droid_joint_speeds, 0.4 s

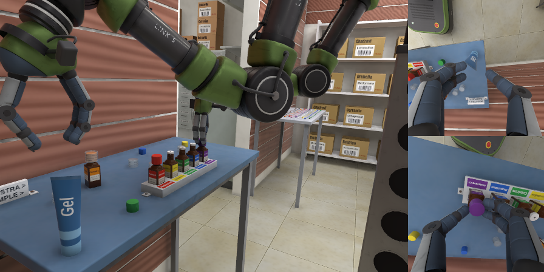R joints -49 20 80 -37 -109 -81, 446 112 884, -3 5 -100, -49 87 6, 23, tips 0 -20 144, 12 21 146, -12 18 146. L joints 62 8 116 -16 -92 -158, 265 628 998, 0 -7 -100, 1 100 -7, 34, tips 0 26 146, 12 -25 147, -12 -25 147. Torso joints 686. Base. Camera -155 765 1091, 66 -72 -22, -73 -68 4

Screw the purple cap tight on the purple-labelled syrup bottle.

[-0.01, -0.11, 0.17, 0.02, 0.42, -0.67, 0.85, 0.000, 0.005, 0.002, 0.000, -0.010, 0.000, 0.000, -0.003, 0.003, 0.00, 0.00, 0.00, 0.00, 0.00, 0.00, 0.73, 0.000, 0.000, 0.000, 0.000, 0.000, 0.000, 0.000, 0.000, 0.000, 0.000, 0.000, 0.000, 0.000]
